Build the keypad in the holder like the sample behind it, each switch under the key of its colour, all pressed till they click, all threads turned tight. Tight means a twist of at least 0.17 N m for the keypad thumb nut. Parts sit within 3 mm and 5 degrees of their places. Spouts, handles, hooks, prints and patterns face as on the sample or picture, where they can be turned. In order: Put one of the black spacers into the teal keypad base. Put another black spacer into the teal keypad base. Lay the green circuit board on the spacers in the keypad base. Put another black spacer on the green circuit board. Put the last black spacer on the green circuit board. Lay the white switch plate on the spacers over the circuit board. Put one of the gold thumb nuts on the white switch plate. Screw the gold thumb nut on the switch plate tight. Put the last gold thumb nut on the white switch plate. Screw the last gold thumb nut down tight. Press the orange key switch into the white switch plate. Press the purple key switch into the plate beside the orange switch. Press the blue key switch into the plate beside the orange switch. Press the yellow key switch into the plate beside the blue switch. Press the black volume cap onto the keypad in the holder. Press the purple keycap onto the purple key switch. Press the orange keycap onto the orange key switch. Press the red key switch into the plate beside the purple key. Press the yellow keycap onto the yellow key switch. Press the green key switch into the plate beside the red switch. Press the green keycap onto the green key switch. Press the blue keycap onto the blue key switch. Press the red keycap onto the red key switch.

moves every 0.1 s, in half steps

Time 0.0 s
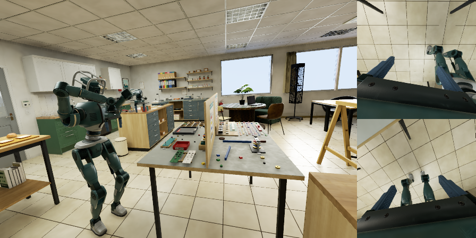C510 R372568550500600500452500413110e311486515 L390554691500600499452499412110e383501617

hold
Re502514486
Re506538467
Re509554457
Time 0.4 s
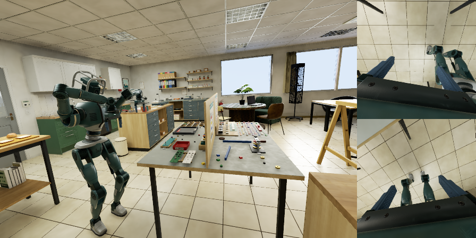C510 R372568550500600500452500412110e311490512 L390554691500600499452499412110e383501617

Re512562457
Re511564461
Re513566465
Re514568470
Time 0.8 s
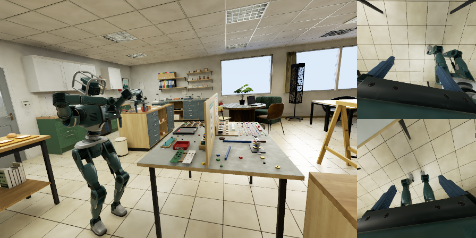C510 R372568550500600500451500413110e314503504 L390554691500600499452499412110e383501617

Re516572474
Re516568482
Re516572485
Re514558491
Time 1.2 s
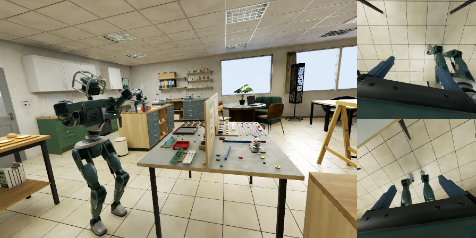C510 R372568550500600501451500413110e317517499 L390554691500600499452499412110e383501617

R500500500
hold
hold
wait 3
L497500503501500501500
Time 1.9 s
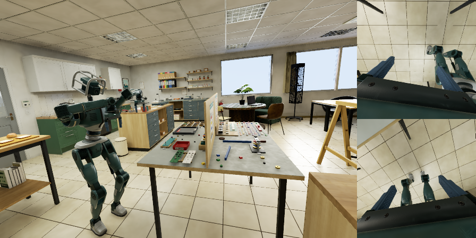C510 R372568550500600500451500413110e318521499 L390554691500600499452499412110e383501617

L492500509503500503500e507508504
L486500515503500506500e514512508
L481500518505500507500e520520510
L477498522506500508500e526526513
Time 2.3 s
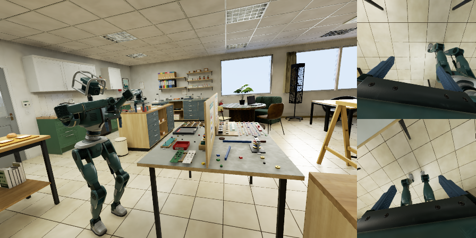C510 R372568550500600500451500413110e318521499 L387554694497600502452500412110e386504618

L471496525507498510500e528530517
L466492531509498514500e531534520
L462490533511500515500e535544524
L456486533512500516500e538552527
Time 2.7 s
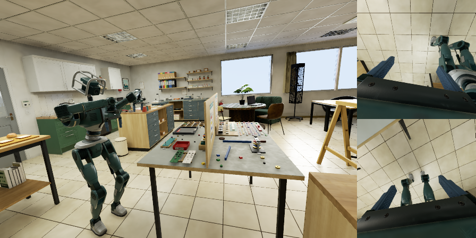C510 R372568550500600500451500413110e318521499 L380552700488599508452501412110e392511622

L450480533512498519500e540556531
L446474532515498522500e537560537
L446468529517500523500e537570542
L446462524518500525500e533574544
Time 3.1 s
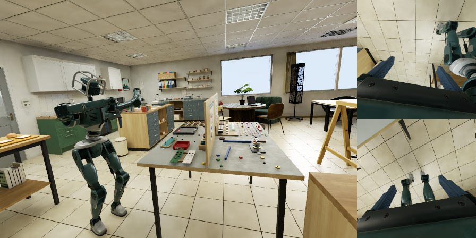C510 R372568550500600500451500413110e318521499 L370547707474595518452504412110e400523629

L443454518518498528500e532580554
L445446509521498530500e525584558
L450440501523498532500e520586564
L454436491523498534500e513586569
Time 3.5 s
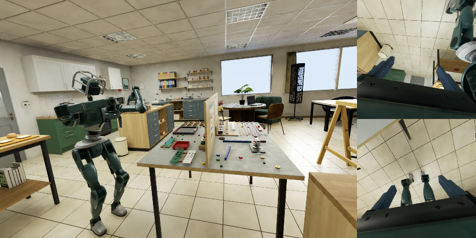C510 R372568550500600500451500413110e318521499 L359536709456584531452507413110e406540641

L461434480524498536500e506588576
L470434467524498539500e498588579
L481438456527498541500e487586588
L491442445527498541500e480580593
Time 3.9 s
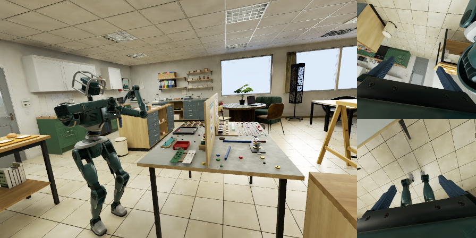C510 R372568550500600500451500413110e318521499 L352522703435561545450511414110e405558658

L502450436529496543500e472572599
L509460425530494547500e463564605
L519472417535492548500e455550614
L525482414540488542500e455522617
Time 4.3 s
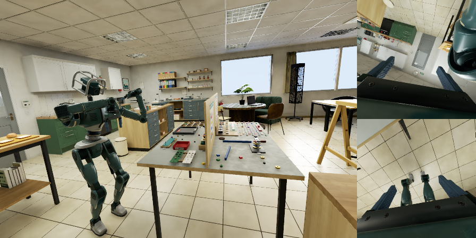C510 R372568550500600500451500413110e318521499 L354514688420526553448514415110e398571679

L527488411547480535500e460492615
L526496415552472520500e469462602
L523502418557464503500e477438593
L518512419556454489500e480420584
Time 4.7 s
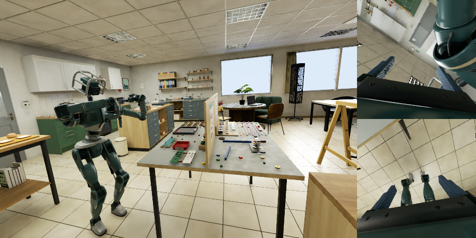C510 R372568550500600500451500413110e318521499 L359512672411495544457532416110e392566701

R500500500 L509536413549444477500e476412579
L503568411532440465500e475416566
L499596421511448456500e477438546
L500612435494462448500e481458529
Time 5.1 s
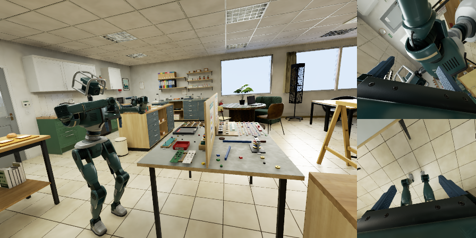C510 R372568550500600500451500413110e318521499 L360525653400508503502561420110e387550714

L502618450481476444500e484468521
L508622461475488442500e485474519
L516620474473500440500e488478516
L522614485473508440500e488486513
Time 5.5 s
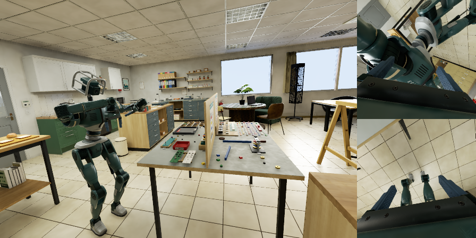C510 R372568550500600500451500413110e318521499 L361550644411545489531540414110e384545718

L529608494475516442500e489484512
L534602501476522443500e488484513
L539592508478528444500e489486509
L540580512481532447500e489490509
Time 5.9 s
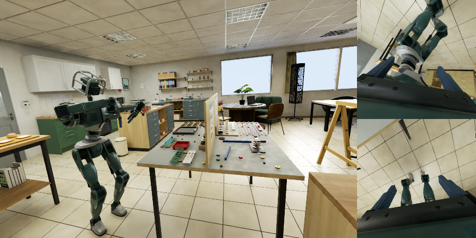C510 R372568550500600500451500413110e318521499 L368571644434574490527511404110e381542721

L542570514484534450500e489490509
L543564515487536452500e489492509
L545554516490538458500e491494510
L542546517491538462500e492494506
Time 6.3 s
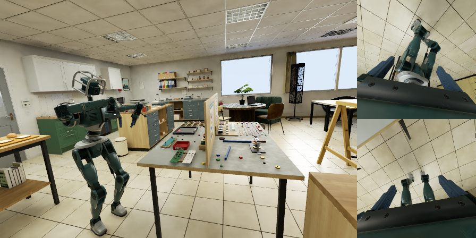C510 R372568550500600500451500413110e318521499 L377585647460591494502495400110e379541723

L539538517494536465500e489494509
L536532514496534466500e490494507
L535526513497532470500e492494506
L530520511499530475500
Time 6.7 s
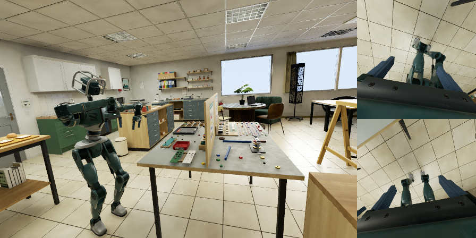C510 R372568550500600500451500413110e318521499 L384592650481598498476493403110e377539724

L526516510499528477500
L523512508499524480500
L519510506501520484500
L514506505502516489500
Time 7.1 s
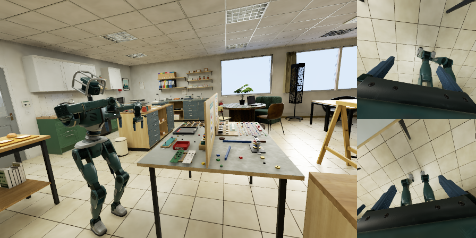C510 R372568550500600500451500413110e318521499 L389595651495600499458497409110e376539725

L511504502501512490500
L507502501500508494500
L504502501500504497500
hold
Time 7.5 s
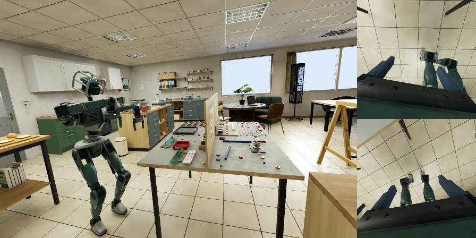C510 R372568550500600500451500413110e318521499 L391596652500600500452500412110e376539725

hold
hold
B503502501
B510505503
B518510506
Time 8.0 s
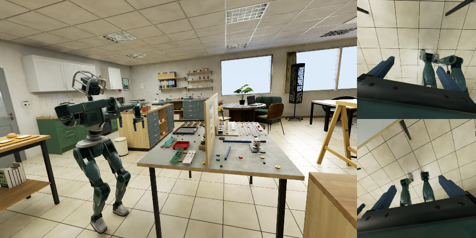C510 R373568551500600500452500412110e320521499 L392595652500600500452500412110e377539726

B527515509
B534520511
B542524514
B547526516
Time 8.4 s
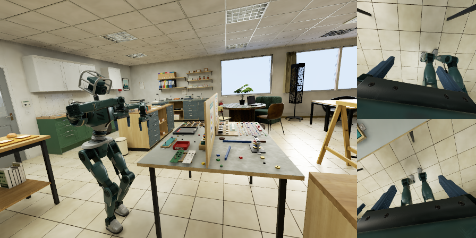C510 R391568554500600500454500411110e339521500 L407595655500600500455500411110e389539729

B552529517
L500500500 B556532519
B560534520
B562536521
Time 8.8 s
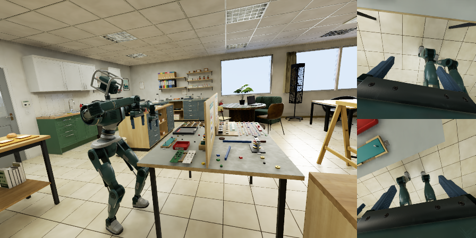C510 R422568559500600500459500409110e372521503 L431595662500600500460500408110e410539734

B562536520
B562536521
B561535520
B558533519
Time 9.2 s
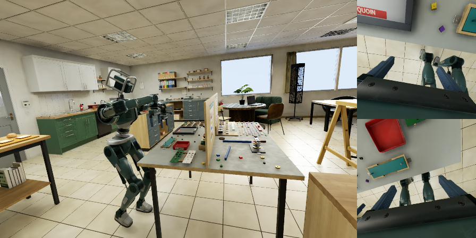C510 R455568568500600500465500406110e409521509 L459596671500600500466500406110e432539742

B554531518
B548528517
B543524515
B537520512
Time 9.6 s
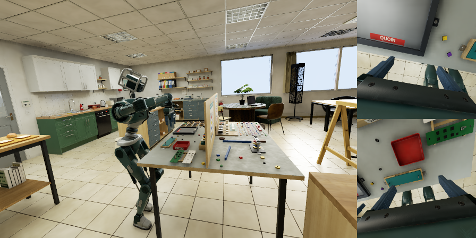C510 R479568576500600500469500405110e438521516 L478596679500600500470500405110e450539749

B529516509
B521512507
B513508505
hold
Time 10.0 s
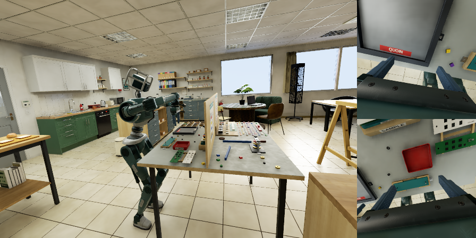C510 R493568581500600500472500404110e452521519 L489596684500600500472500404110e458539753

hold
hold
hold
hold
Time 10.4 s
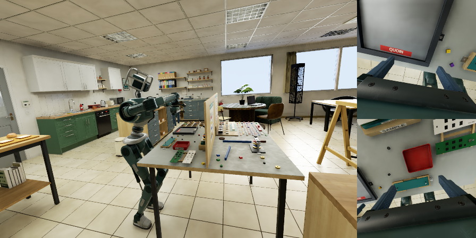C510 R493568581500600500472500404110e452521519 L490595684500600500472500404110e458539753

R504516517500500500460
R507534536500500500460
R512550555500500500460
R514558565500500500460
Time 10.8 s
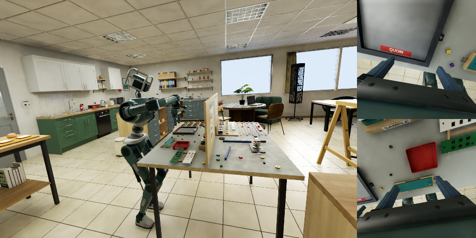C510 R494572586500600500472500404095e456523523 L490595684500600500472500404110e458539753

R513564569500500500460
R514568573500500500460
R516568574500500500460
R514566573501500499464
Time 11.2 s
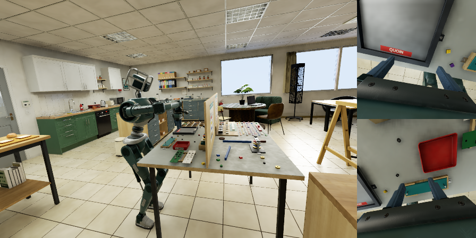C510 R498588603499600500472500404055e465530535 L490596684500600500472500404110e458539753

R514566573501500499500
R514568573
R514568567
R513570560
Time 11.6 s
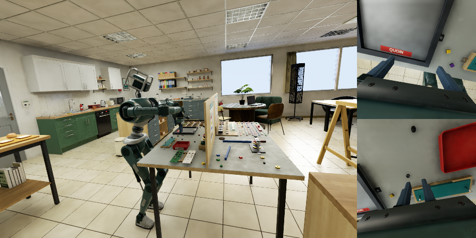C510 R501602618499600500472500404028e471538549 L490596684500600500472500404110e458539753

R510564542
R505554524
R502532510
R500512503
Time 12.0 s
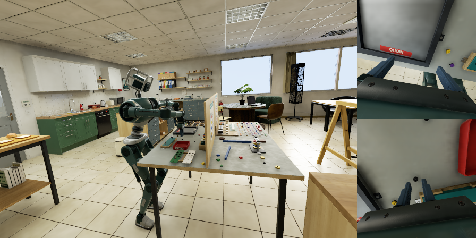C510 R502613624499600500472500404028e473544556 L490596684500600500472500404110e458539753

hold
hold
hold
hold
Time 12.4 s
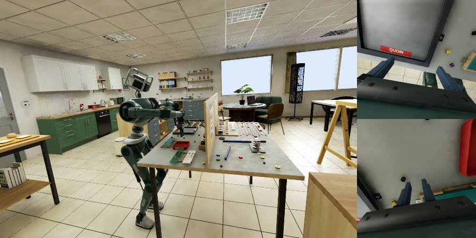C510 R502613624500600500472500404028e473544556 L490596684500600500472500404110e458539753

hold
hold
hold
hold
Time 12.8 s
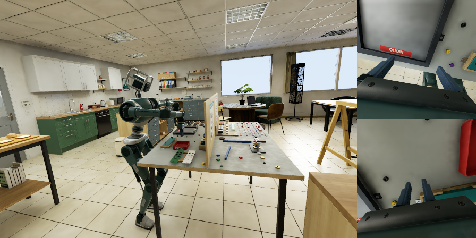C510 R502613624500600500472500404028e473544556 L490596684500600500472500404110e458539753

R505482510 L511502518
R512468522 L521504536
R525474547 L531506552
R534496564 L535506557
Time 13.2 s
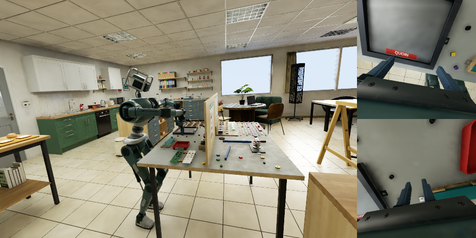C510 R505609629500600500472500404028e474542561 L494596690500600500472500404110e454536754

R529518560 L534506555
R520528540 L527506544
R511522518 L515504525
L506500508
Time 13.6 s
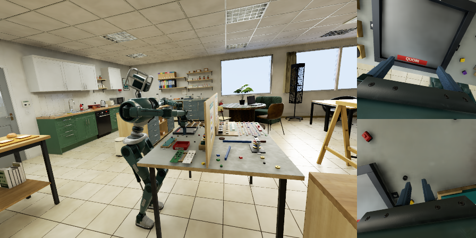C510 R510613638499600500472500404028e474545573 L499597699500600500472499404110e450534756

R500502500
hold
hold
hold
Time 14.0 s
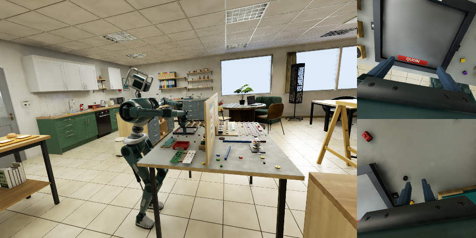C510 R510613638500600500472500404028e474545573 L500597699500600500472500404110e450534756

R495482493500492500500
R487464485500482500500
R473458473500476500500
R460462463500472500500
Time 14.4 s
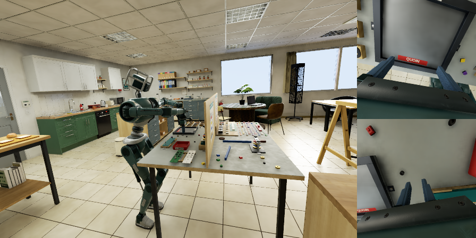C510 R506606634500600500484500401028e474542568 L500597699500600500472500404110e450534756

R457468461500474500500
R465474468500478500500
R479486481499488501500
R494496495499496501500
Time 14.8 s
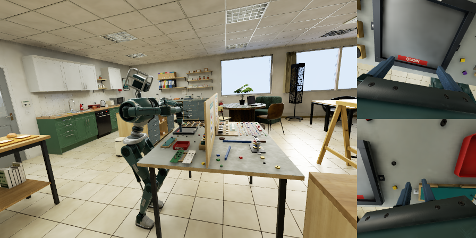C510 R500602628500600501497501400028e473538558 L500597699500600500472500404110e450534756

hold
hold
hold
hold
B502504500
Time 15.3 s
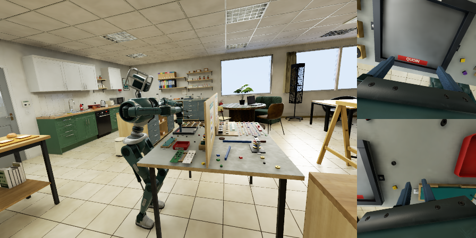C510 R500602628500600500497500400028e473538559 L500597699500600500472500404110e450534756

B505512501
L501502501 B510521501
B513528501
B515531501
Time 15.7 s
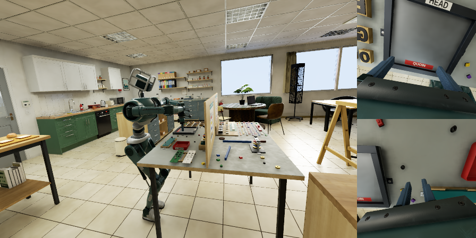C510 R507602636500600500498500400028e479538565 L506597707500600500473500404110e455534762

B514530502
B512526502
B509520501
B506512500
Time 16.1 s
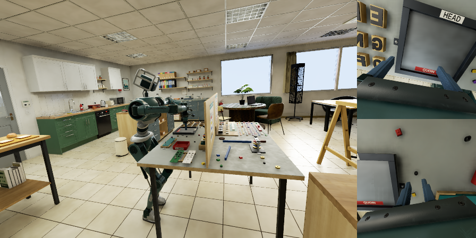C510 R514602645500600500498500400028e487538575 L513598716500600500473499404110e463534772

hold
hold
hold
hold
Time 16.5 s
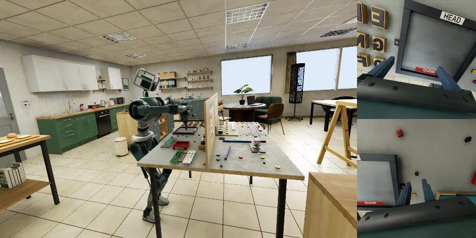C510 R514602645500600500498500400028e488538575 L513597716500600500473500404110e464534772

hold
hold
hold
R500522500
R500542500
